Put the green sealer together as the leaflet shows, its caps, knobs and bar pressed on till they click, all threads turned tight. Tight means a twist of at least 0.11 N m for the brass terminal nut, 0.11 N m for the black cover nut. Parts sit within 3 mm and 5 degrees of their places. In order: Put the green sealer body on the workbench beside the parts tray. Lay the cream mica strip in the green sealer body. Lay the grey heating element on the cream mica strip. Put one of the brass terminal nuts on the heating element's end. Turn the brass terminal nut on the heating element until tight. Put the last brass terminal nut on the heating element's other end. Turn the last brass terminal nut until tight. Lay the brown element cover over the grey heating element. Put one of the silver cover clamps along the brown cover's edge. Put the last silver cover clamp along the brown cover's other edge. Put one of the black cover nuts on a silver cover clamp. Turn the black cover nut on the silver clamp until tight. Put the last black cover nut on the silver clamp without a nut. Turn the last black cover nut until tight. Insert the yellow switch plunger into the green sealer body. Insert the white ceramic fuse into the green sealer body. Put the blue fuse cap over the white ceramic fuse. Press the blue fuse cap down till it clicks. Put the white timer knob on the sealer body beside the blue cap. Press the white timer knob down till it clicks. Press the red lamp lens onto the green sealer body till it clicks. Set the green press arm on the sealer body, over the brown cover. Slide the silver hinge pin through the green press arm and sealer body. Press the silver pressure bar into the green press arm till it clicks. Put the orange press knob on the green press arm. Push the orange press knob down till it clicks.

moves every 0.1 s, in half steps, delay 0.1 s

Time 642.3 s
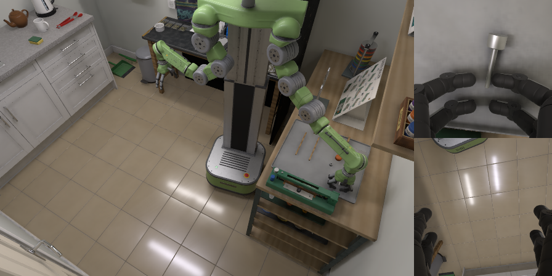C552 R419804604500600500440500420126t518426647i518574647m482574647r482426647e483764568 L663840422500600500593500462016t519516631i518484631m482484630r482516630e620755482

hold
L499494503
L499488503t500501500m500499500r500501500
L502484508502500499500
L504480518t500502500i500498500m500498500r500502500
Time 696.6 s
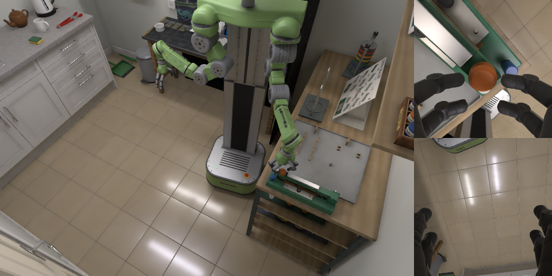C552 R419804604500600500440500420126t518426647i518574647m482574647r482426647e483764568 L585810433500600500404500474039t519528630i518472630m482473630r482526630e583751510

L501510502t500500501i500501500m500499500r500501500
L501512502
L500510500
L500506500
hold
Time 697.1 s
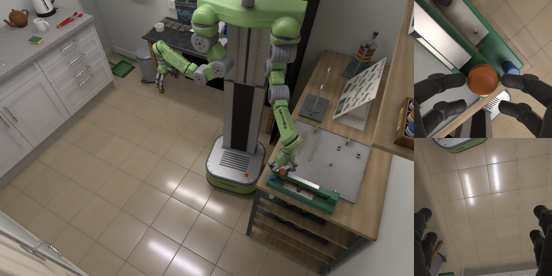C552 R419804604500600500440500420126t518426647i518574647m482574647r482426647e483764568 L585812433500600500404500474039t519528631i518473630m482472630r482527630e583752510

hold
Lt500497499i500503500m500502500r500498500
Li500504499m500504499r500496499
Lt500490496i500514494m500514495r500486495
Lt500485492i500523487m500523488r500477488
Lt500480489i500530480m500528482r500472482
L501498502t500476486i500535474m500525482r500475482
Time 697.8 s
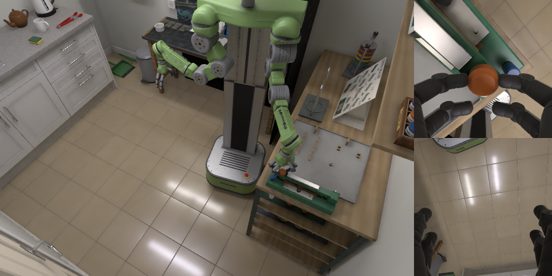C552 R419804604500600500440500420126t518426647i518574647m482574647r482426647e483764568 L585813433500600500404500474029t519523629i518477629m482490623r482510623e583752510

Lt499479488i500532478m500512495r500489495
Lt499478489i500533480m500513496r500488497
Lt499480491i500529484m500509498r500491499
L501496502t500478489i500532481m500512493r500488494
Lt499481490i500528484m500509494r500492495
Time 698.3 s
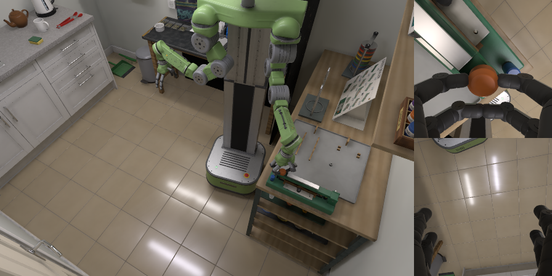C552 R419804604500600500440500420126t518426647i518574647m482574647r482426647e483764568 L585812433500600500404500473028t519521631i518477630m482494624r482506624e583752510

L501496502t499486492i500524487m500504497r500496498
L503494501t500490494i500520491m500499500r500501501
Lt501494496i500514494m500494502r500506503
Lt500495497i500510496m500492504r500509504e500506496
Lt500495497i500509496m500492503r500509503
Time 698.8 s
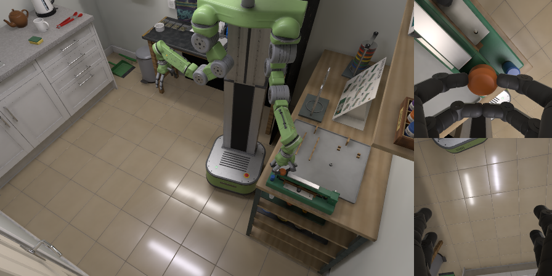C552 R419804604500600500440500420126t518426647i518574647m482574647r482426647e483764568 L585812433500600500404500474030t519522631i518477631m482489626r482510626e583752510

Lt500495498i500508497m500494503
Lt500497498i500506498m500497501r500503501
Lt500499500i500502500m500501500r500498500
Lt499500500i500500499m500503499r500497499
Lt500501500i500499500m500502499r500498499
Lt500501499i500498499m500500499r500501499
Lt500502499i500498499m500498499r500502500
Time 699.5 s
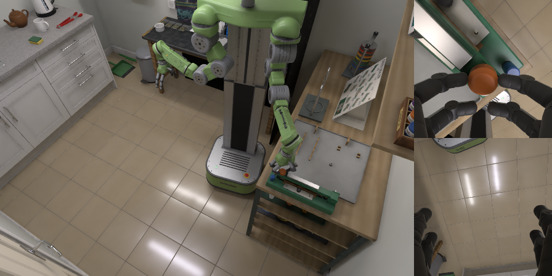C552 R419804604500600500440500420126t518426647i518574647m482574647r482426647e483764568 L585812433500600500404500474035t518525631i518474631m482485627r482514627e583752510

Lt500505499i500495499m500492500r500508501
Lt500505499i500494499m500488502r500512502
Lt500503500i500496500m500489503r500511503
Li500499500r500508502
Lt500499500i500502500m500496501
Lt500499500m500498501r500502501
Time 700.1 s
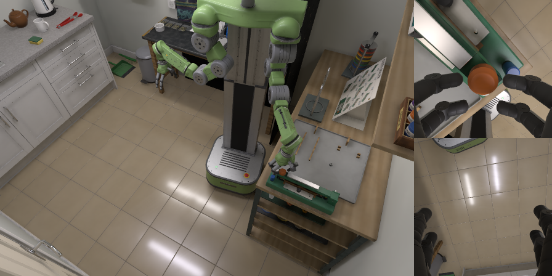C552 R419804604500600500440500420126t518426647i518574647m482574647r482426647e483764568 L585812433500600500404500474042t518529630i518470631m482472630r482527630e583752510

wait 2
Lr500501500
L501498502e500490500
L501492502
L500484500
L499466503
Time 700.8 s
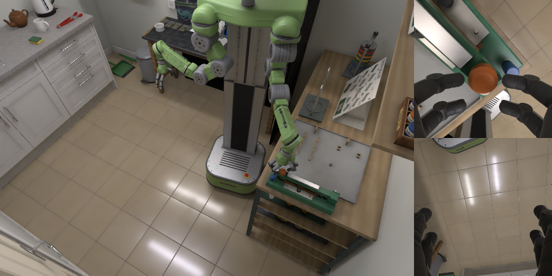C552 R419804604500600500440500420126t518426647i518574647m482574647r482426647e483764568 L585810433500600500404500474042t518529630i518471631m482472631r482529630e583750510

L501446502
L501428502
L501416502
L501412502
L503420501
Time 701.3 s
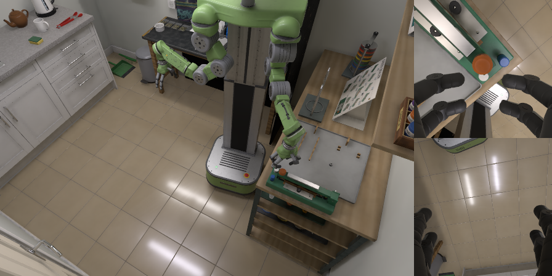C552 R419804604500600500440500420126t518426647i518574647m482574647r482426647e483764568 L585790433500600499404500474042t518529630i518471631m482472631r482529630e583745509

L502442499
L500462500
L501482502
L501492502
hold
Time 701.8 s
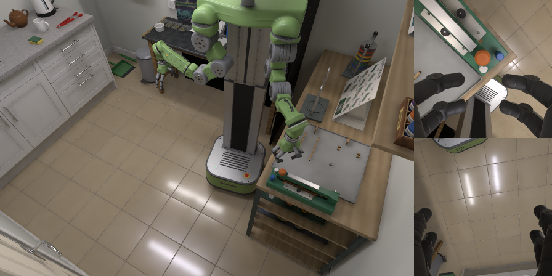C552 R419804604500600500440500420126t518426647i518574647m482574647r482426647e483764568 L585783433500600499404500474042t518529630i518471631m482472631r482529630e583743506

hold
hold
hold
hold
hold
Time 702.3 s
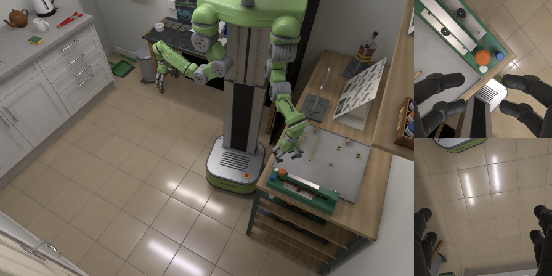C552 R419804604500600500440500420126t518426647i518574647m482574647r482426647e483764568 L585783433500600500404500474042t518529630i518471631m482472631r482529630e583743506

hold
hold
hold
hold
hold
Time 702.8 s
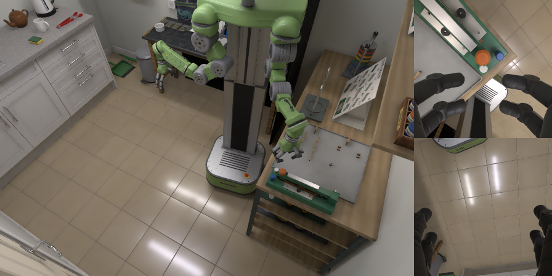C552 R419804604500600500440500420126t518426647i518574647m482574647r482426647e483764568 L585783433500600500404500474042t518529630i518471631m482472631r482529630e583743506

done
